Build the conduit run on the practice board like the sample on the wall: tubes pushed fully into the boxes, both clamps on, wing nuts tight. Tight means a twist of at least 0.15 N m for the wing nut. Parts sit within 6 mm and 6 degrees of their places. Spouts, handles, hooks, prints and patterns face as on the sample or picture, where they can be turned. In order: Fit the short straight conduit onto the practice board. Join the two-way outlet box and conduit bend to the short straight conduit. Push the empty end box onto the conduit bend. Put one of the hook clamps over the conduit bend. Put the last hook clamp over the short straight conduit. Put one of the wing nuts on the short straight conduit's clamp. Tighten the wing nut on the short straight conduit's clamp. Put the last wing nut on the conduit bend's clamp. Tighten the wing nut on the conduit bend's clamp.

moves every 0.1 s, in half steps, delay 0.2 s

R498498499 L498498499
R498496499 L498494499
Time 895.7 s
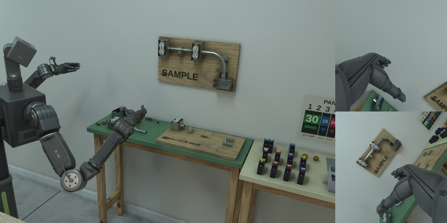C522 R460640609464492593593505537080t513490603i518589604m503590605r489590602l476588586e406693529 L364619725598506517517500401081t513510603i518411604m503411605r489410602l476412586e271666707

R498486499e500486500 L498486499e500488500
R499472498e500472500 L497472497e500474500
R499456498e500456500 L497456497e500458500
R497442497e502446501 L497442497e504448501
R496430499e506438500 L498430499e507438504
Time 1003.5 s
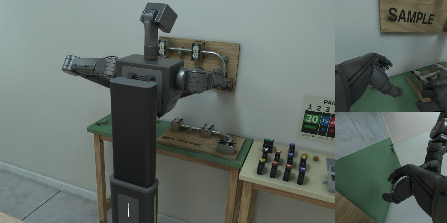C522 R482683686515589542406500534034t512516605i520563605m505563605r492534555l482532550e563611650 L472665709568570477456514411064t513499604i518422605m503423605r489422602l477421590e373604669

R455498505508470500500
R474498503
R490498499
hold
hold
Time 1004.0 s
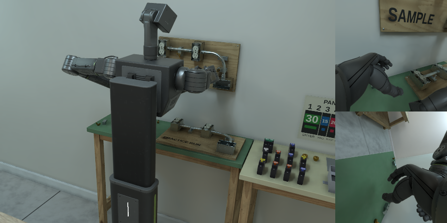C522 R471683688506587550401500512034t512516605i520563605m505563605r492534555l482532550e556609653 L472665709568570477456514412064t513499604i518422605m503423605r489422602l477421590e373604669

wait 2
R503498497 L502500494
R504500495 L504502493
hold
R504500495
hold
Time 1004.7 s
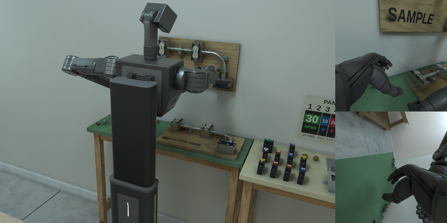C522 R470682688505587550401500511034t512516605i520563605m505563605r492534555l482532550e556609653 L472665709568570477456514411064t513499604i518422605m503423605r489422602l477421590e373604669

hold
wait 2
B500504500
B500512500
B500522500
L494500500 B499531501
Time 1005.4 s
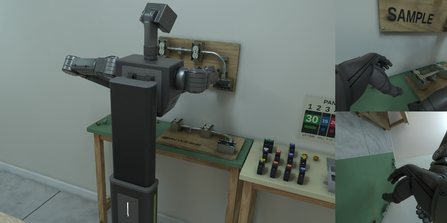C522 R470682688505587550401500511034t512516605i520563605m505563605r492534555l482532550e556609653 L472665709567570477455514412064t513499604i518422605m503423605r489422602l477421590e373604669

B499540501
B499547501
B499552501
B499556502
B499558502
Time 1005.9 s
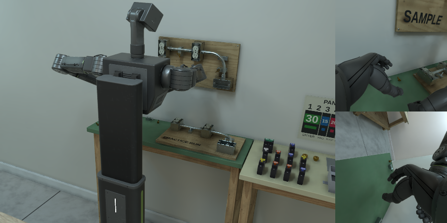C522 R452683696505587550401500511034t512516605i520563605m505563605r492534555l482532550e540609661 L453665717568570477456514411064t513499604i518422605m503423605r489422602l477421590e357604676

B500559501
B499559501
B499557501
B499552501
B500546501
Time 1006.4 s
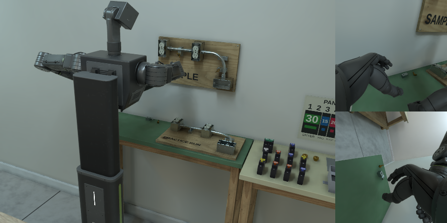C522 R423683709505587550401500510034t512516605i520563605m505563605r492534555l482532550e512609673 L425665729568570478456514411064t513499604i518422605m503423605r489422602l477421590e329604687

B499540501
B499532501
B500523501
B500513500
hold
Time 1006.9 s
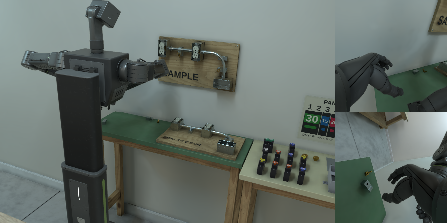C522 R403683717505587550401500510034t512516605i520563605m505563605r492534555l482532550e492609682 L405665738568570478457514411064t513499604i518422605m503423605r489422602l477421590e308604696

hold
hold
hold
hold
hold
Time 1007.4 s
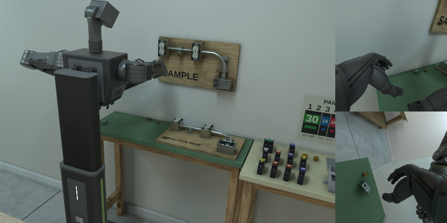C522 R402682717505587550401500510034t512516605i520563605m505563605r492534555l482532550e488609684 L404665738568570478456514411064t513499604i518422605m503423605r489422602l477421590e305604697

hold
hold
hold
hold
hold
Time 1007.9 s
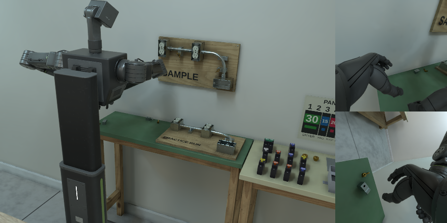C522 R402683718505587550401500510034t512516605i520563605m505563605r492534555l482532550e488609684 L403665738568570478457514411064t513499604i518422605m503423605r489422602l477421590e304604697

hold
R501516498
R501536496
R503566497
R501588498
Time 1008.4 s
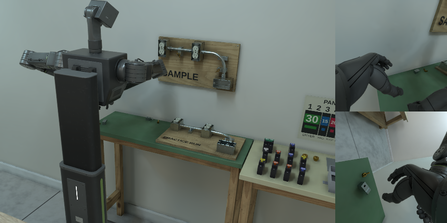C522 R402684718505587550401500510034t512516605i520563605m505563605r492534555l482532550e488609684 L403665738568570478457514411064t513499604i518422605m503423605r489422602l477421590e304604697

R501600498e487596473
R501598498
R501582496500502500500
R503562497
R501536496
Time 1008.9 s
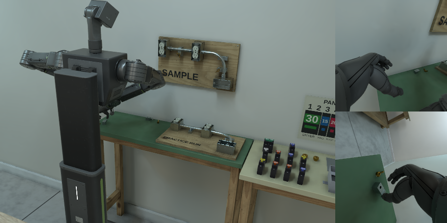C522 R402702718505587550401500510034t512516605i520563605m505563605r492534555l482532550e486624680 L403665738568570478457514411064t513499604i518422605m503423605r489422602l477421590e304604697

hold
hold
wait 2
Rt500506500i500494500m500495500
hold
Rt500506500i500494500m500495500
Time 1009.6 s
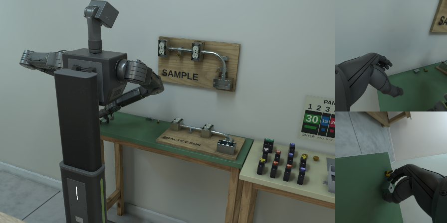C522 R402708718505587550401500511034t512516605i520563605m505563605r492534555l482532550e485631677 L403665738568570478457514411064t513499604i518422605m503423605r489422602l477421590e305604697

Rt500505500i500494500m500495500
Rt500504500i500494500m500495500
Rt500504500i500494500m500495500
Rt500502500m500495500
Rt500499500i500499500m500495500
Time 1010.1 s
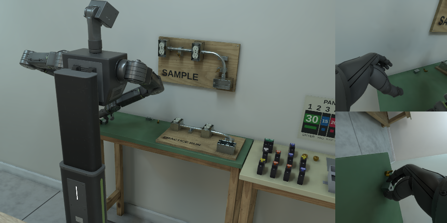C522 R402708718505587550401500511018t513523605i520554606m505555605r492534555l482532550e485631677 L403665738568570478457514411064t513499604i518422605m503423605r489422602l477421590e305604697

Rt500503499i499497499m500499499
Rt501509498i499495499m500498499r500500499
Rt502516496i499493498m500497498r500500497l501501498
Rt502518494i499491497m500494497
Rt502517495
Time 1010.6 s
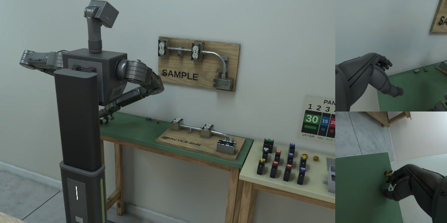C522 R402708718505587550401500511016t512523605i520551606m505552605r492534555l482532550e485631677 L403665738568570478457514411064t513499604i518422605m503423605r489422602l477421590e305604697

Ri498490497m500493497r500500498l500500498
Rr500500498
Rr500500498l500500498
hold
Rr500500498l500501498
R501496496
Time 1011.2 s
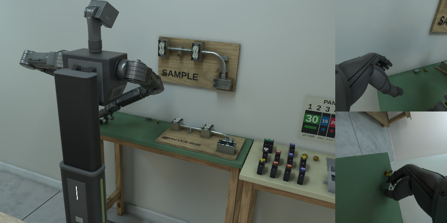C522 R402708718505587550401500511014t512525605i520551606m506552605r492534551l482533546e485631677 L403665738568570478457514411064t513499604i518422605m503423605r489422602l477421590e305604697

R501480496
R505458497r500501498l500501498
R519426493500504500500
R536402484500510500500
R567402470500520500500
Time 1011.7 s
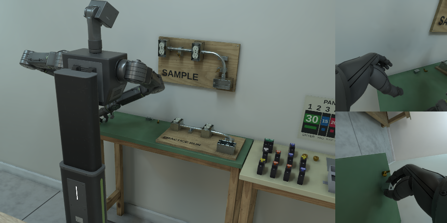C522 R402704718505587550401500511014t512525605i520551606m506552605r492534548l482535544e485630678 L403665738568570478457514411064t513499604i518422605m503423605r489422602l477421590e305604697

R596416460500530500500r499501499e597460470
R619442452500536500500
R630464449500540500500
R635482447500542500500
R636492445500542500500e598508410
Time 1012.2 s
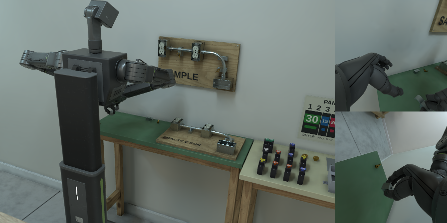C522 R418688712513587548404500527014t512525605i520551606m506552605r491536547l482535543e501621675 L403665738568570478456514411064t513499604i518422605m503423605r489422602l477421590e304604697

R638498445501542498500e593504405
R638500443501542498500e587498399
R638502443501544498500e580496393
R639500446500544500500
R639502446500544500500
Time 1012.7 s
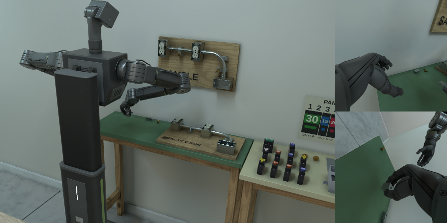C522 R446686701526587542416500554014t512525605i520551606m506552605r491536547l482535543e521622657 L403665738568570478457514411064t513499604i518422605m503423605r489422602l477421590e304604697

R639502446498542499500
R638500445499542498500e550474375
R638500445501542498500e541466377
R638500445500542500500e531462376
R637500447500542500500e524458378
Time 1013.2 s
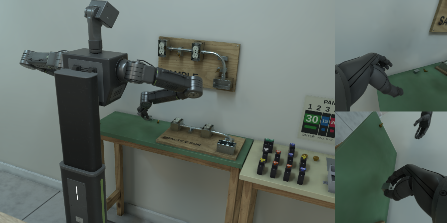C522 R474686690538587532435500576014t512525605i520551606m506552605r491536547l482535543e535619632 L403665738568570478456514411064t513499604i518422605m503423605r489422602l477421590e304604697

R637500447500542500500e514458385
R637498447501542498500
R637498447501542498500
R637498447499542498500
R637500447498544499500
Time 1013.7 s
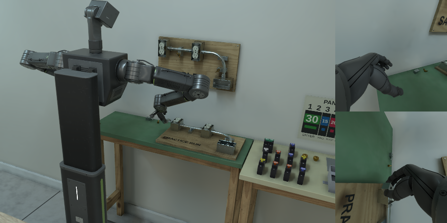C522 R502686679545587521460499591014t512525605i520551606m506552605r491536547l482535543e540611607 L403665738568570478456514411064t513499604i518422605m503423605r489422602l477421590e305604697

R637500447500542500500
R637500447500542500500
R637498447501542498500
R637498447501542498500
R637498447501542498500
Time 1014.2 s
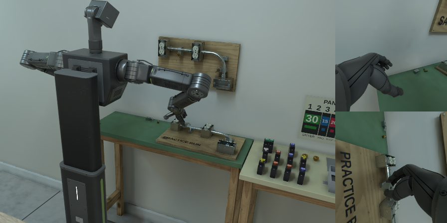C522 R530687669549587506488500599014t512525605i520551606m506552605r491536547l482535543e537604589 L403665738568570478456514411064t513499604i518422605m503423605r489422602l477421590e305604697

R637498447500542500500
R638498450500542500500
R639498448501542498500
R636500449501542498500t503516495r500501500
R630504449499540498500
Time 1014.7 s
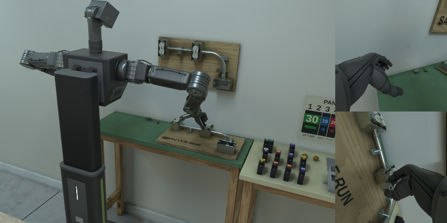C522 R558687658548587492517500599014t512525605i520551606m506552605r491536547l482535543e535600581 L404665738568570478456514411064t513499604i518422605m503423605r489422602l477421590e305604697

R620508455499538498500
R594516465498530499500
R563520477500520500500
R533516487
R512508495501504498500
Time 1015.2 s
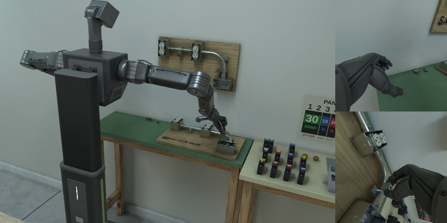C522 R583689648545587479542500591014t513525605i520551606m506552605r491536547l482535543e535600582 L404665738568570478457514411064t513499604i518422605m503423605r489422602l477421590e305604697

hold
hold
hold
hold
hold
hold
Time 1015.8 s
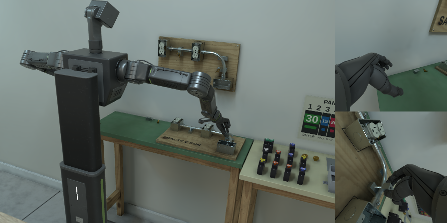C522 R586690647545587478545500589014t513525605i520551606m506552605r491536547l482535543e536601584 L404665738568570478457514411064t513499604i518422605m503423605r489422602l477421590e305604697

R496498499
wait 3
R498504499501502502500
R498510499503502505500
R498516499
R501516498
R498510499
